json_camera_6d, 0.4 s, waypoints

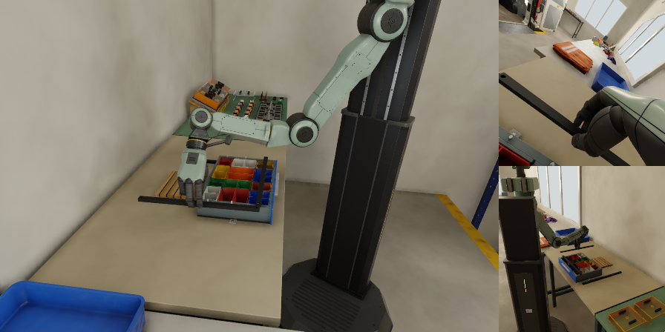R -166 112 1022, -5 90 43, -12 42 -90, 13, tips 20 37 149, 31 69 150, 8 70 150, -13 50 69. Base. Camera 653, 4 -90 -43
{"arm": {"position": [-0.166, 0.112, 1.022], "rotation": [0.991, 0.095, -0.090, -0.122, 0.422, -0.898], "gripper": 0.013, "thumb": [0.020, 0.037, 0.149], "index": [0.031, 0.069, 0.150], "middle": [0.008, 0.070, 0.150], "ring": [-0.013, 0.050, 0.069]}, "base": [0.000, 0.000, 0.000]}

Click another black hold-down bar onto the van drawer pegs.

{"arm": {"position": [-0.166, 0.103, 1.017], "rotation": [0.992, 0.090, -0.091, -0.121, 0.423, -0.898], "gripper": 0.000, "thumb": [0.021, 0.053, 0.144], "index": [0.030, 0.064, 0.148], "middle": [0.008, 0.062, 0.147], "ring": [-0.013, 0.052, 0.068]}, "base": [0.000, 0.000, 0.000]}
